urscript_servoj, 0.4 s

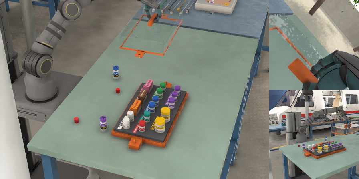R joints -74 43 -36 45 -4 73 50, 425 443 183, 0 0 -100, 100 4 0, 13, tips 14 26 104, 18 51 105, 4 52 105. Torso joints 465. Camera 1003 -1361 1120, -29 77 -58, 94 34 -1
servoj([-1.2903, 0.7484, -0.6215, 0.7774, -0.0702, 1.2723, 0.8678])
rq_move(213)
set_thumb([0.014, 0.026, 0.104])
set_index([0.018, 0.051, 0.105])
set_middle([0.004, 0.052, 0.105])
set_torso([0.465])

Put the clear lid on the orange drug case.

servoj([-1.3056, 0.6682, -0.6354, 0.9088, -0.0900, 1.2092, 0.8441])
rq_move(255)
set_thumb([0.019, 0.064, 0.081])
set_index([0.017, 0.026, 0.092])
set_middle([0.004, 0.038, 0.099])
